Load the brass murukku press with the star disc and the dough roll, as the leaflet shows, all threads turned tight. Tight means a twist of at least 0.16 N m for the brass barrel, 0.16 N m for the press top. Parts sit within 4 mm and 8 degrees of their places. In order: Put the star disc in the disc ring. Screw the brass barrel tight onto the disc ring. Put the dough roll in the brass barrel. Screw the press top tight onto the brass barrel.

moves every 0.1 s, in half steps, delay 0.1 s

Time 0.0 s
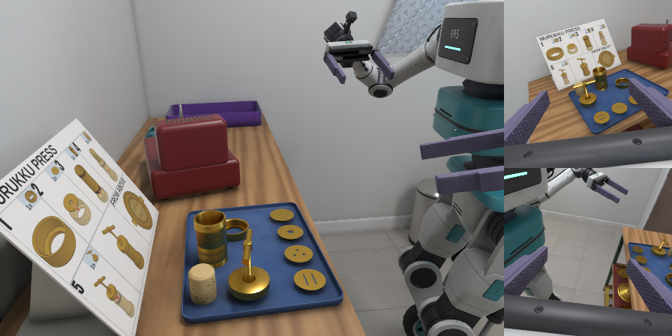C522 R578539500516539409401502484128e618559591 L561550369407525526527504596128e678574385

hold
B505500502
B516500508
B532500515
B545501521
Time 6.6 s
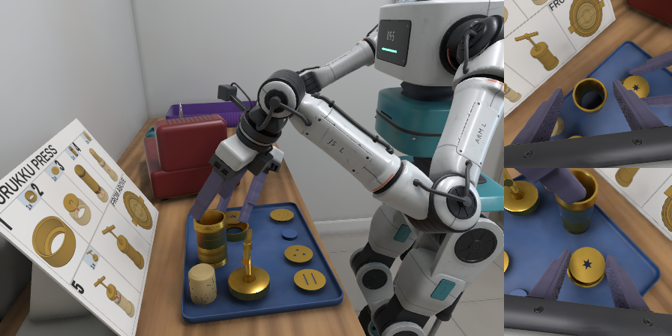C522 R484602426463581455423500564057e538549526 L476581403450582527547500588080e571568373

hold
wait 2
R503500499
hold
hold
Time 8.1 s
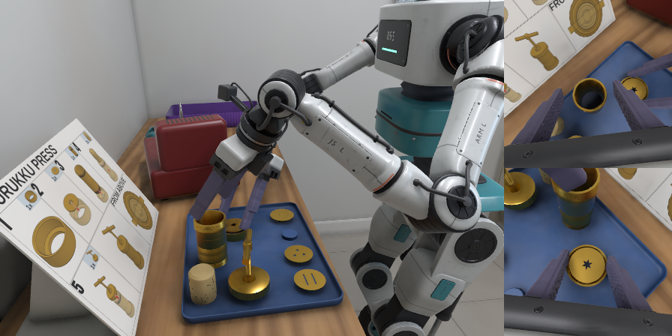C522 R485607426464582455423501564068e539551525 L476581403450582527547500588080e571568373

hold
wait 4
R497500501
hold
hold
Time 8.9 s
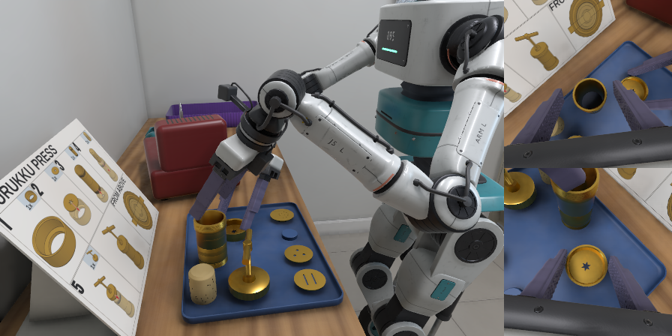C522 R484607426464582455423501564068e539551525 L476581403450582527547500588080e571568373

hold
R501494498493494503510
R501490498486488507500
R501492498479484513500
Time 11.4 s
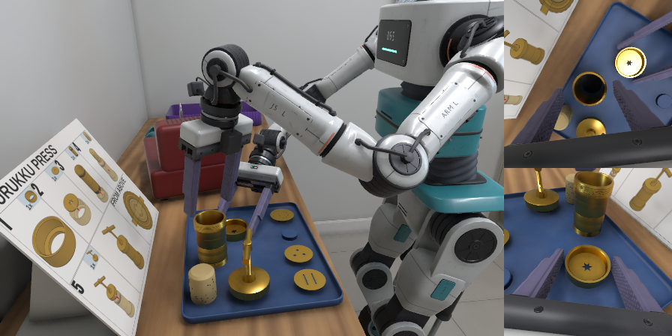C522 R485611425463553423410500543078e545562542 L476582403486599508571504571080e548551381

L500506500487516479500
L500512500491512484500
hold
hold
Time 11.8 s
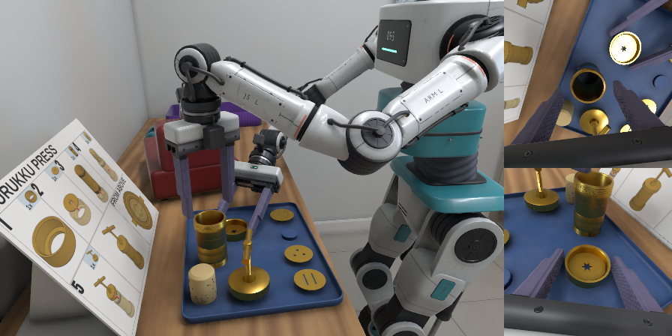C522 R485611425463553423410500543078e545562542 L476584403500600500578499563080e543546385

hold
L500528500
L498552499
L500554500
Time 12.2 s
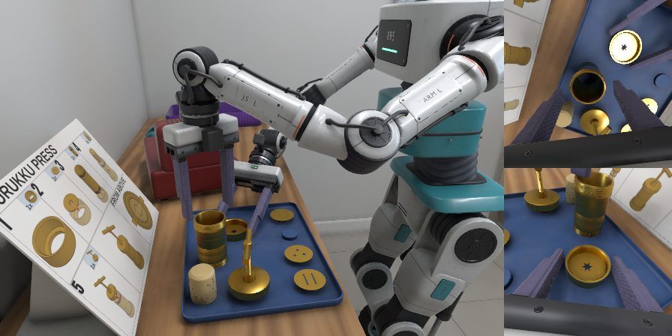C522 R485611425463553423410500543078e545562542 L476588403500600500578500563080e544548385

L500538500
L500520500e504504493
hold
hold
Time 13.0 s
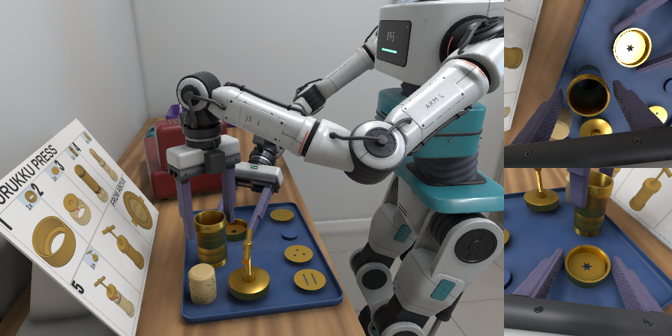C522 R485611425463553423410500543077e545562542 L476595403499600500578501563072e546550384

R500500500500500500460
R500500500500498500490
R500500500500498500490 L500498500500500500494
R500500500500500500490
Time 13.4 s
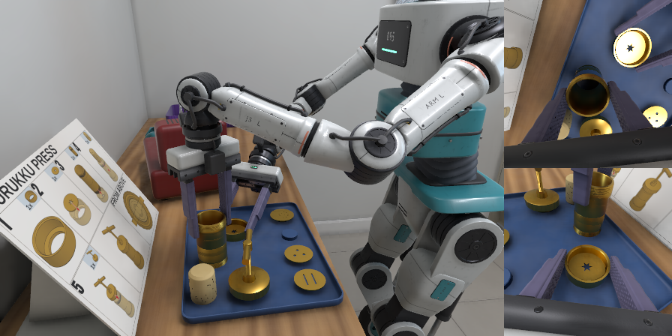C522 R485611425464553423410500543069e544562542 L476595403499600500578500563064e546550384

hold
hold
hold
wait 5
L505478511500504500500
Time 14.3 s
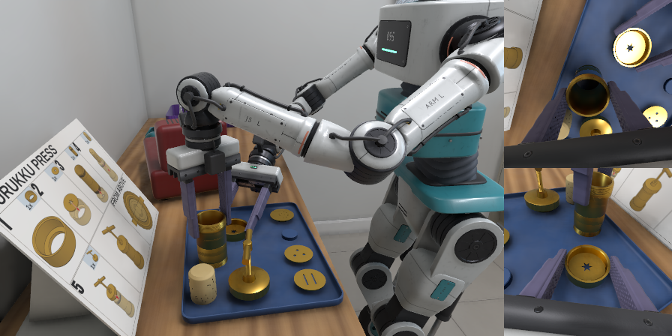C522 R485611425464553423410500543069e544562542 L476595403500600500578500563064e546550384

L510460524500510500500
L516458547500520500500e492486502
L526468568500530500500e493482496
L531478579500534500500e493476493
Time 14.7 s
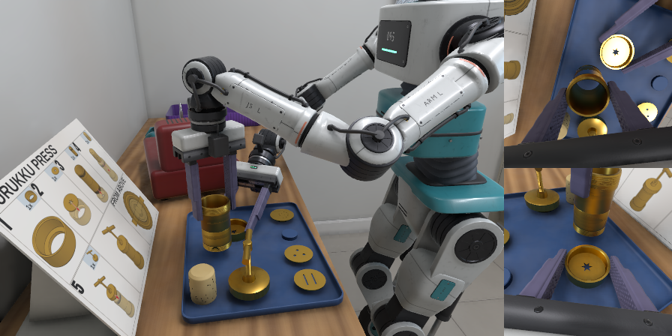C522 R485611425464553423410500543069e544562542 L480588413499600500586501551064e544548384

L529488578501532498500e491470492
L525500563501526498500e492476494
L518506544501520498500e495486497
L510506521e499494497
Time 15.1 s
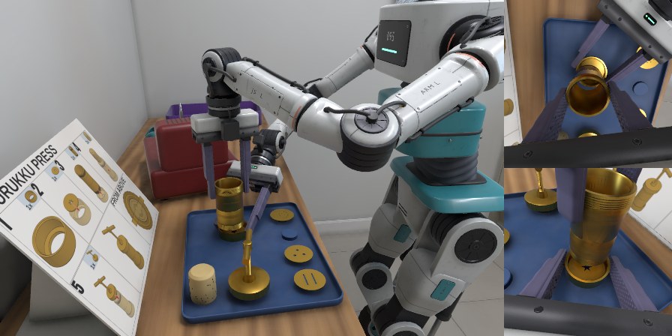C522 R485611425464553423410500543069e544562542 L485587426500600500595500532064e542543383

L503500507e501498498
Le501498498
hold
L498500499
L498510499
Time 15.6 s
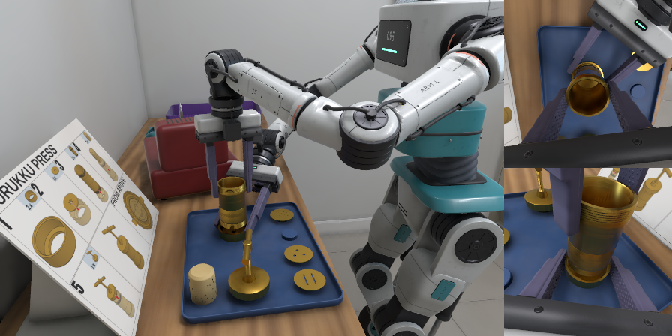C522 R485611425464553423410500543069e544562542 L486588427500600500595500531064e542543383

L500522500501500503500
L500524500
L500516500
L500506500
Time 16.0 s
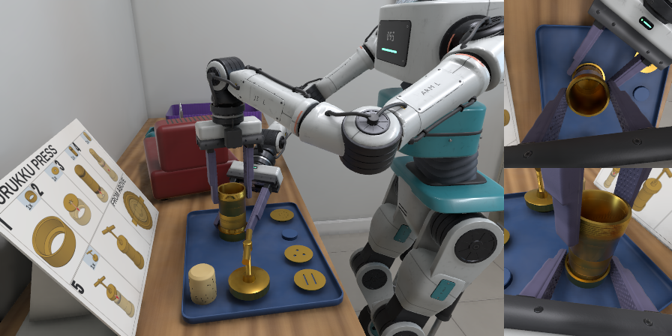C522 R485611425464553423410500543069e544562542 L486592427499600500595501531064e544545383

L500504500500508500500
L500504500500544500500
L500506500500582500500
L500506500498600499500
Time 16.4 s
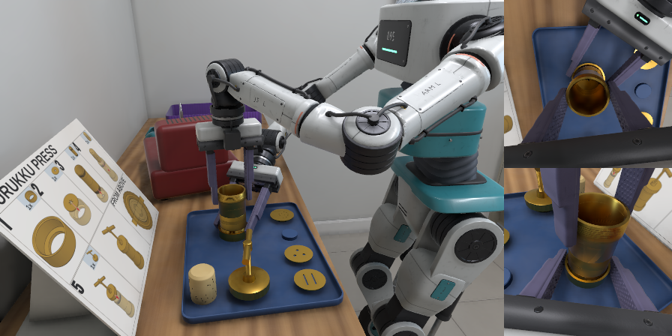C522 R485611425464553423410500543069e544562542 L486592427499600501600501509064e544544382

L500506500497604501500
L500506500499604502500e500486490
L500504500500604500500
L500504500500604500500
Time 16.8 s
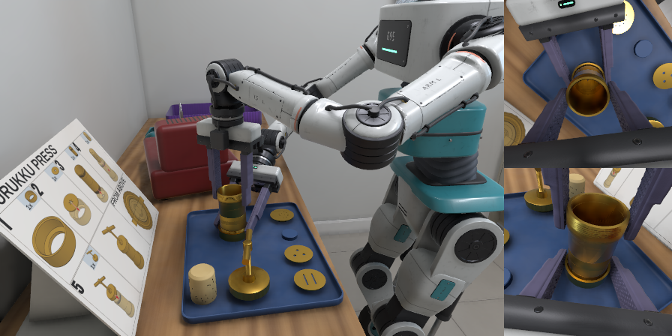C522 R485611425464553423410500543069e544562542 L486592427499600500577501437064e543540381

L500504500500604500500
L500504500500604500500e498482492
L500504500499604502500
L501504498499604502500
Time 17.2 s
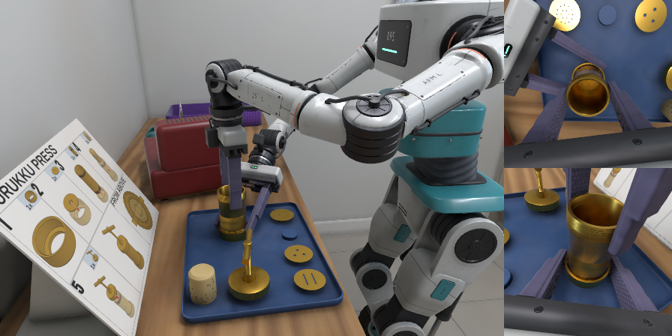C522 R485611425464553423410500543069e544562542 L486592427500600501510501400064e543537379

L501504498498604499500
L501504498498604499500
L501504498497602501500
L501504498497602501500
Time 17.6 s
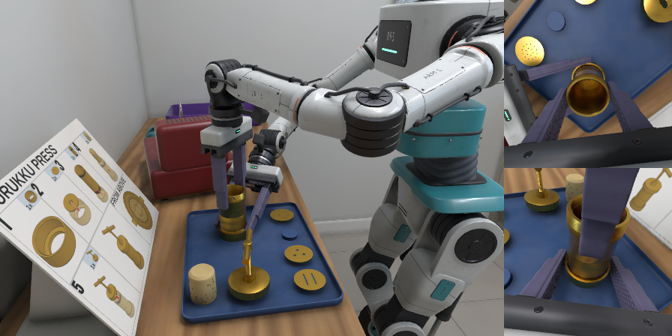C522 R485611425464553423410500543069e544562542 L486592427500600501436501423064e542535379

L501504498499604502500
L499504497499604502500e499486494
R500500500500500500500 L499504497499604502500
L499504497499602502500
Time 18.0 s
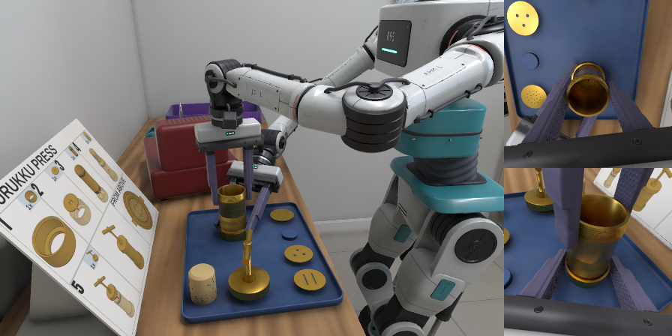C522 R485611425464553423410500543069e544562542 L486592427500600501400501491064e542533378

L498504499498602503500
L498504499499604502500
L498504499499604502500
L498504499501602503500e502490494
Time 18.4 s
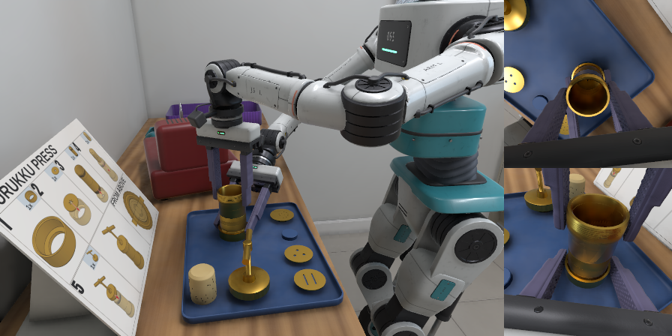C522 R485611425464553423410500543069e544562542 L486592427501600500423501564064e542532378

L498504499501602503500
L498504499499604502500
L498504499499604502500
L498504499502604501500
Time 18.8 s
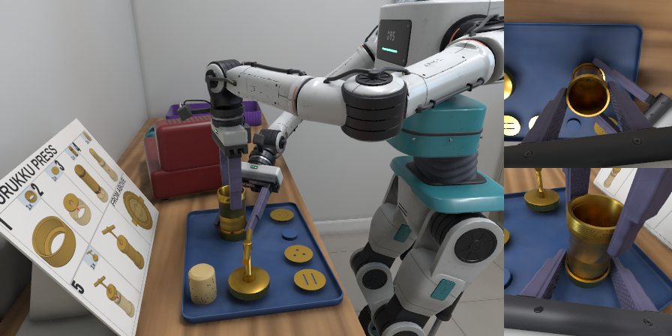C522 R485611425464553423410500543069e544562542 L486593427500600499490500600064e542530377

L498504499500596500500
L498504499500560500500
hold
hold
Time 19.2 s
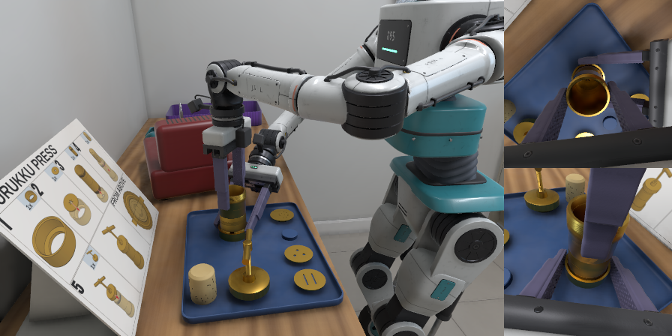C522 R485611425464553423410500543069e544562542 L486593427499600500545500589064e542529377

hold
L498506499500500500510
hold
hold
hold
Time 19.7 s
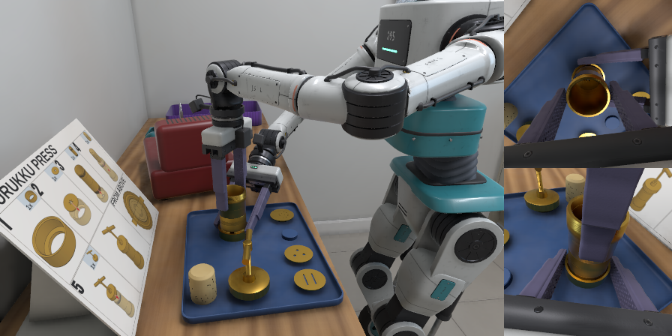C522 R485611425464553423410500543069e544562542 L485593427500600500545500589074e542529377

L500500500502474501500e501492496
L502500501502430501500
L501498498500402500500
L500500500500394500500
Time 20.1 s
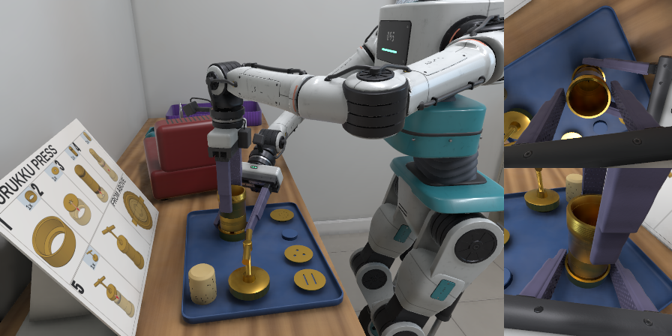C522 R485611425464553423410500543069e544562542 L486593427499600500503500600074e542529377

L500500500500392500500
L500500500500392500500
L500500500500392500500
L500500500500392500500
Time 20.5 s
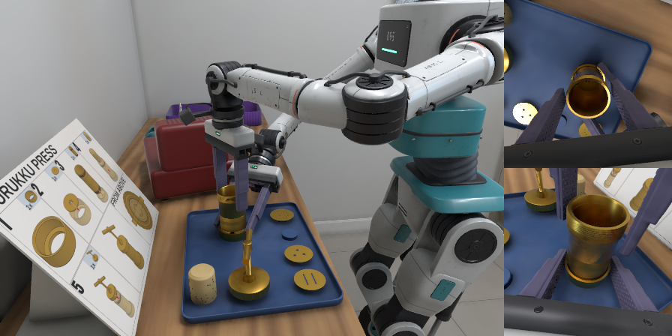C522 R485611425464553423410500543069e544562542 L486593427499600500429500570074e542532378

L502500501500392500500e498502503
L502500501500392500500
L500500500502392501500
L500500500503392499500
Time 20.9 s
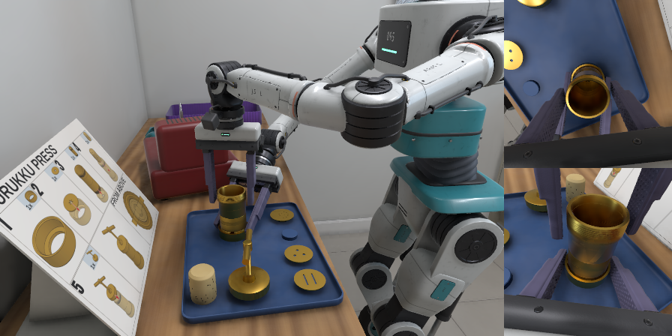C522 R485611425464553423410500543069e544562542 L486593427499600500400499496074e542533378

L501500498501392498500
L500500500500392500500
L500500500500392500500e501506503
L500500500500392500500
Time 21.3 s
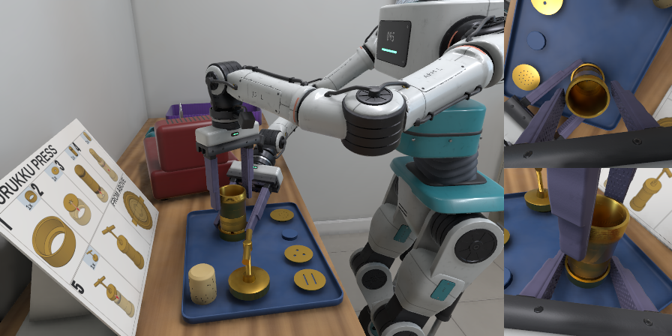C522 R485611425464553423410500543069e544562542 L486593427500600500435500424074e543536379

L500500500500390500500
L500500500501392498500
L500500500500392500500
L502500501500392500500e502508501
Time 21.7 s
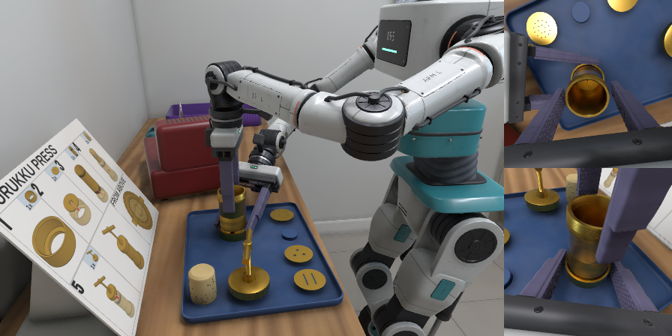C522 R485611425464553423410500543069e544562542 L486593427500600500512500401074e543538380

L499500502502392501500
L498498499502392501500
L500500500500392500500
L500500500500392500500
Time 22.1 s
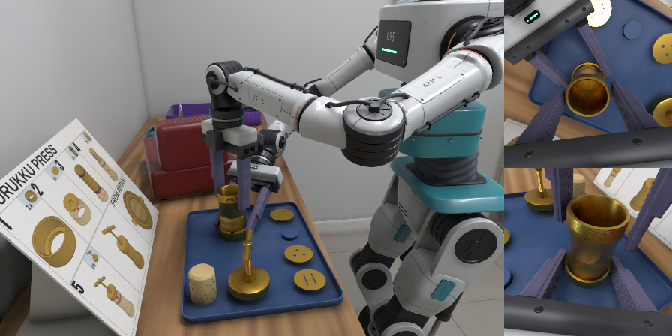C522 R485611425464553423410500543069e544562542 L486593427499600500581501441074e543541381

L500500500500392500500
L500500500500392500500e504512505
L500500500502392501500
L500500500502392501500
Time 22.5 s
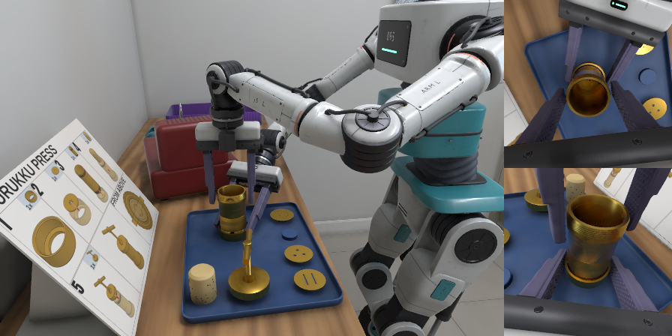C522 R485611425464553423410500543069e544562542 L485593427499600500598501519074e544544382

L502502501501416498500
L500500500500460500500
hold
hold
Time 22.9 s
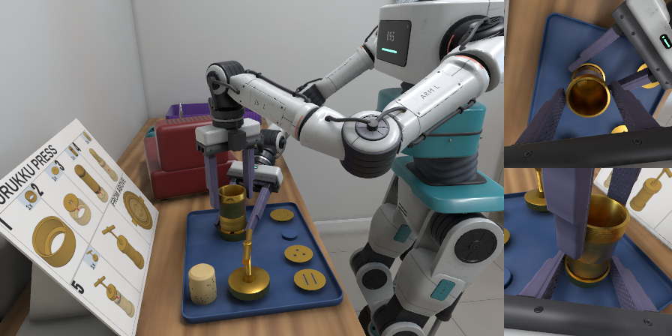C522 R485611425464553423410500543069e544562542 L486593427499600500584501554074e544547384

L500500500500500500486
hold
hold
hold
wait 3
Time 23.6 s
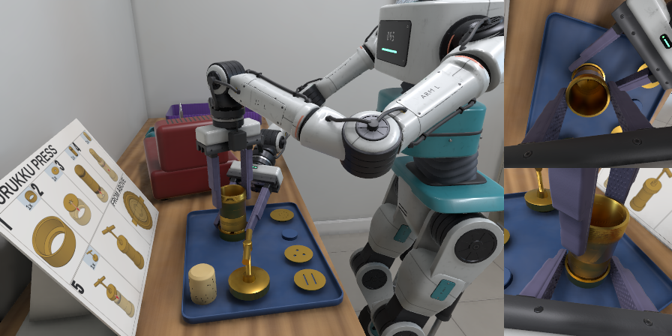C522 R485611425464553423410500543069e544562542 L486593427499600500584501554063e544547384

hold
L500500500500526500494
L500500500500568500500e497484491
L500500500500598500500
L500500500500606500500
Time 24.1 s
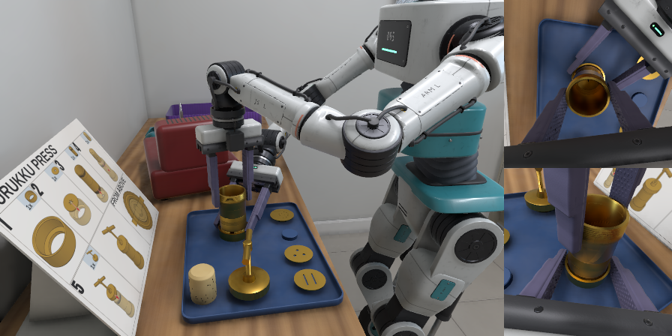C522 R485611425464553423410500543069e544562542 L486593427499600500597501524063e544544382

L500500500498608499500
L500500500498608499500
L500500500500608500500e500482490
L500500500500608500500
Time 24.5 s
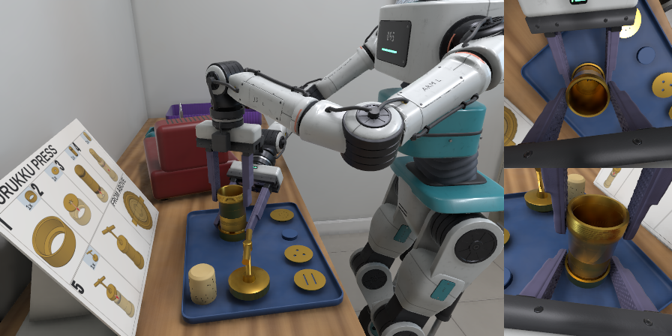C522 R485611425464553423410500543069e544562542 L486593427499600501577501437063e543541380

L500500500497608501500
L500500500497608501500
L500500500500608500500
L501500498500608500500
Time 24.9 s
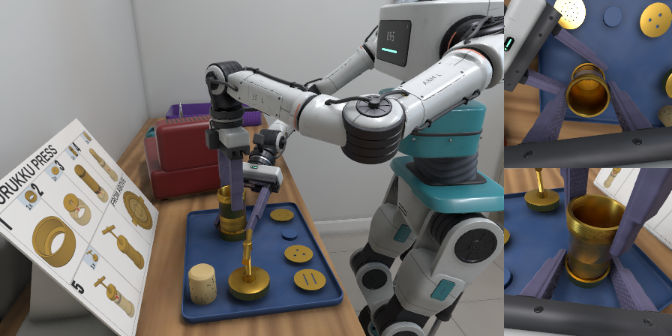C522 R485611425464553423410500543069e544562542 L486593427500600501517501401063e543538380

L501500498499608502500e497482493
L501500498497608501500
L500500500497608501500
L500500500497608501500
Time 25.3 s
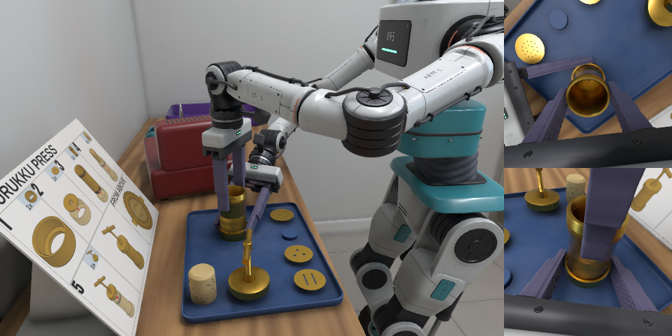C522 R485611425464553423410500543069e545562542 L486593427500600501439501421063e542535379

L499500497499608502500
L499500497499608502500
L498500499499608502500
L498500499499610502500e498484496
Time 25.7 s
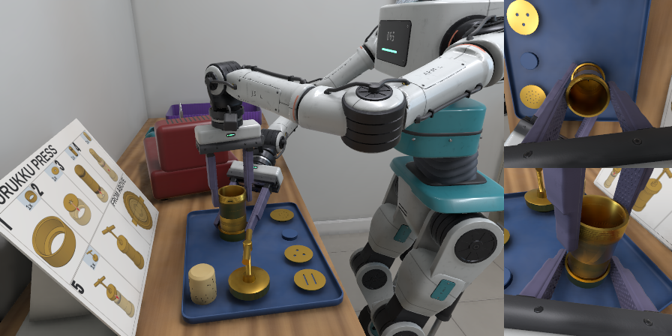C522 R485611425464553423410500543069e544562542 L486593427500600500400500490063e542534378

L498500499499608502500
L498500499499608502500
L498500499499608502500
L498500499501608503500
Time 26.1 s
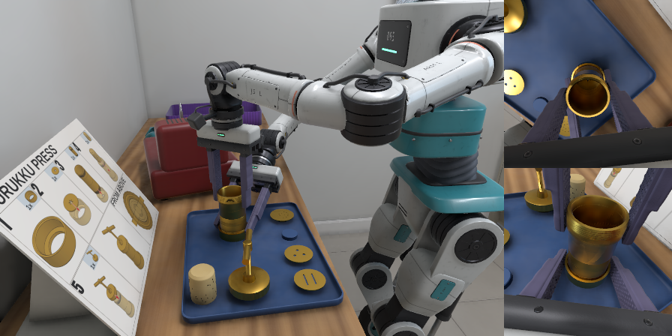C522 R485611425464553423410500543069e544562542 L486593427500600500425501567063e542531378

L498500499501608503500
L498500499499608502500
L497500501499608502500e501488496
L498500499500608500500
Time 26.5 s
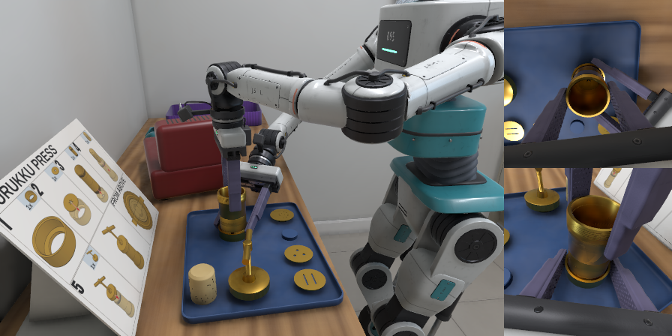C522 R485611425464553423410500543069e544562542 L486593427500600499498501600063e542530377

L500498500500584500511
L500498500500540500500
hold
hold
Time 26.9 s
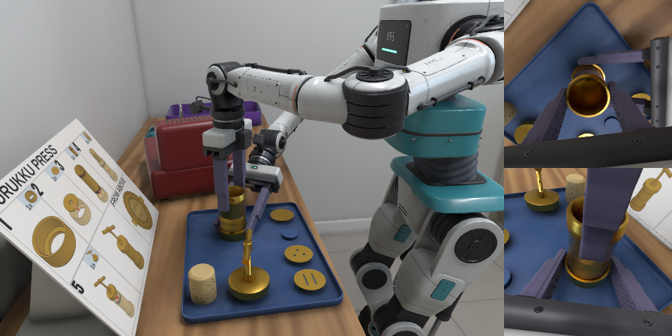C522 R485611425464553423410500543069e544562542 L486593427499600500545501589063e542529377

hold
L500502500500500500500
hold
hold
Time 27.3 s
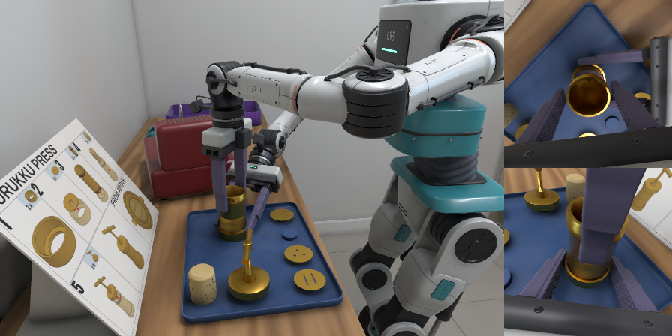C522 R485611425464553423410500543069e544562542 L486593427499600500545501589074e542529377

hold
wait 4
L500502500500454500500
L500502500500408500500
L500500500500392500500e499500502
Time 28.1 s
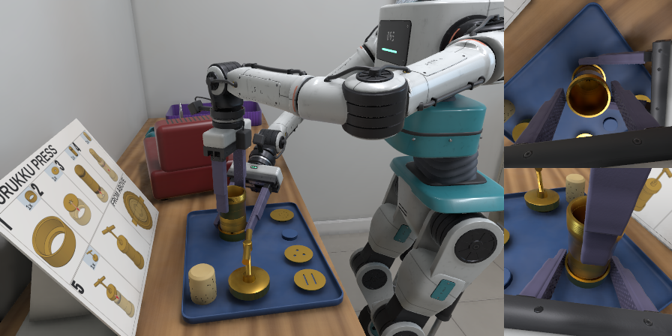C522 R485611425464553423410500543069e544562542 L486594427499600500522501597074e542530377

L502498501502392501500
L500498500502392501500
L500500500500390500500
L500502500500390500500
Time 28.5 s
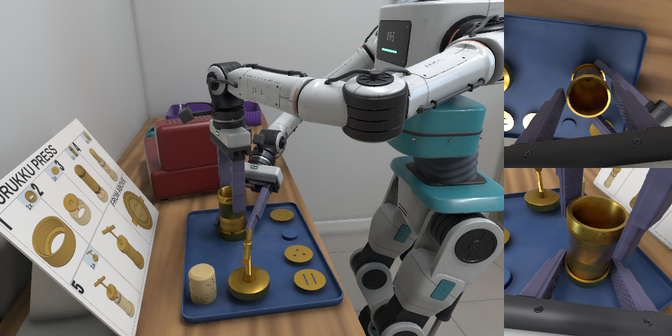C522 R485611425464553423410500543069e544562542 L486593427499600500444500583074e542531377

L500502500500392500500
L500500500500392500500
L502500501501392498500e502504501
L500500500502390501500
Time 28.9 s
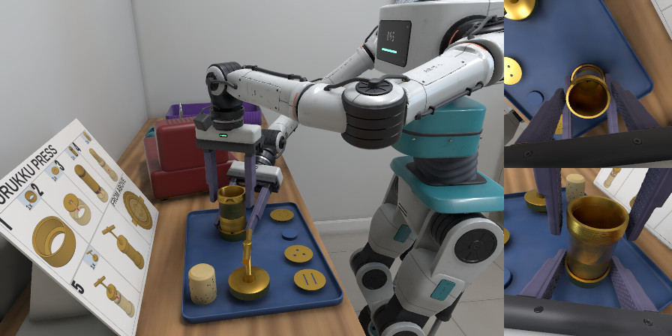C522 R485611425464553423410500543069e544562542 L486594427500600500401500515074e542533378

L500500500500390500500
L500500500500392500500
L500500500500392500500
L500500500500392500500e502508501
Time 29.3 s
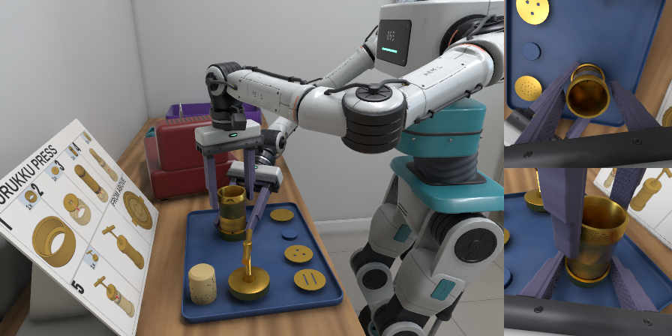C522 R485611425464553423410500543069e545562542 L486594427500600500422500437074e543536379

L502500501501390498500
L500500500502390501500
L500500500502392501500
L500500500500392500500
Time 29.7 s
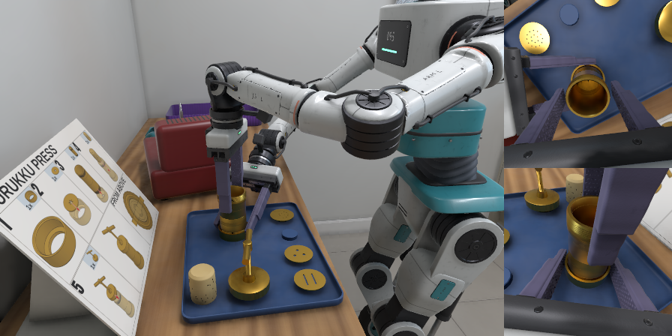C522 R485611425464553423410500543069e544562542 L486594427499600500494500400074e543538379

L500500500501392498500e499506504
L500500500500390500500
L500500500500390500500
L499500502502392501500
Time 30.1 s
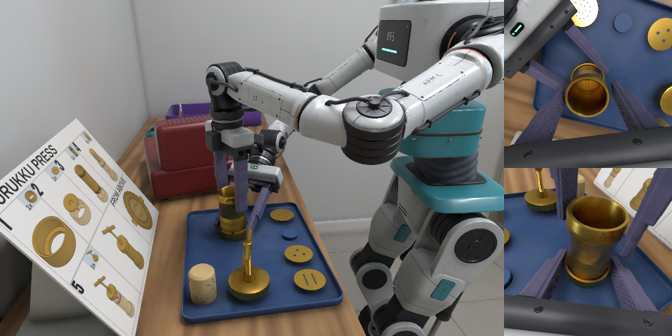C522 R485611425464553423410500543069e544562542 L486594427499600500569500428074e543541381

L498500499502392501500
L500500500500392500500
L502502501500398500500e501510506
L500500500500436500500
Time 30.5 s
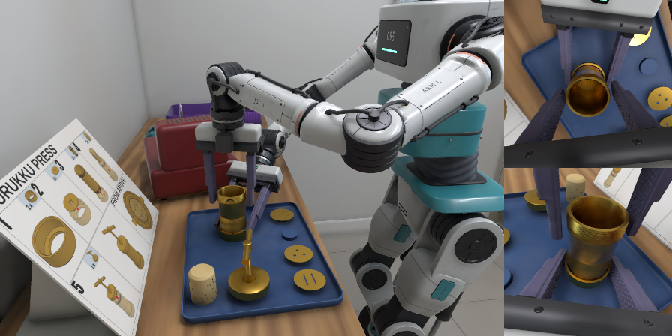C522 R485611425464553423410500543069e544562542 L486594427499600500599501510074e544544382

hold
L500500500
L500500500500500500485
hold
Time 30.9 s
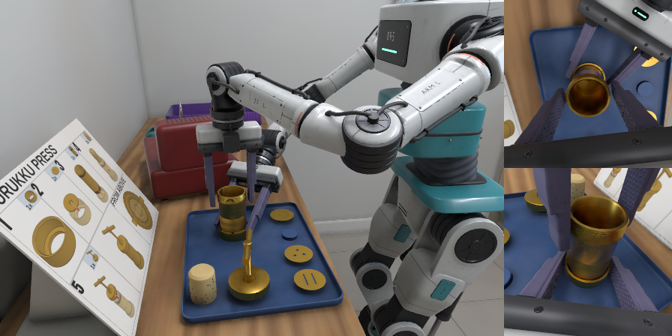C522 R485611425464553423410500543069e544562542 L486594427499600500598501520074e544544382

hold
hold
L500500500500508500500
L500500500500546500500
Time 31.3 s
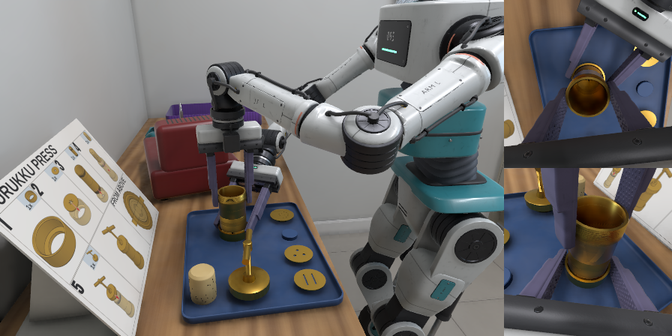C522 R485611425464553423410500543069e544562542 L486594427499600500598501518063e544544382

L500500500500588500495
L500500500500606500500
L500500500500608500500
L500500500500608500500
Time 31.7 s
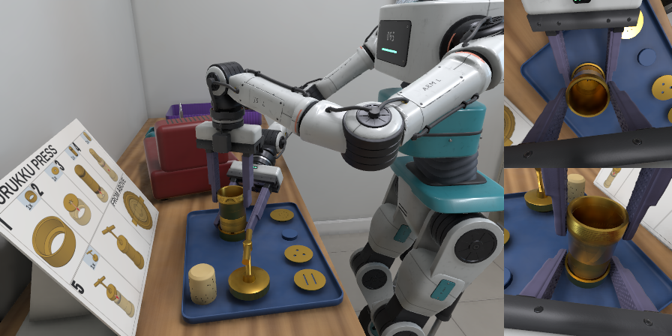C522 R485611425464553423410500543069e544562542 L486594427499600501585501448063e543542381

L500500500500608500500e497482493
L500500500500610500500
L501500498498610499500
L501500498497608501500
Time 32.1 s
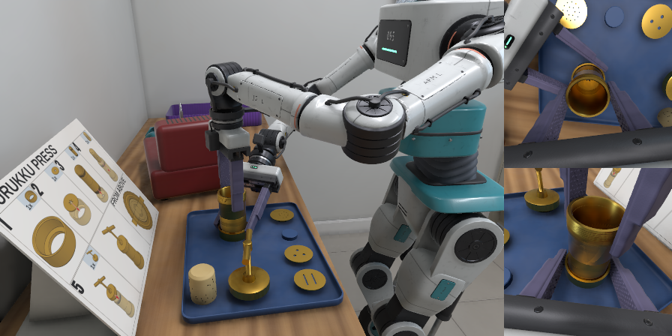C522 R485611425464553423410500543069e545562542 L486594427500600501519501402063e543538380

L501500498499608502500
L501500498497610501500
L501500498497610501500e496482495
L500500500497608501500
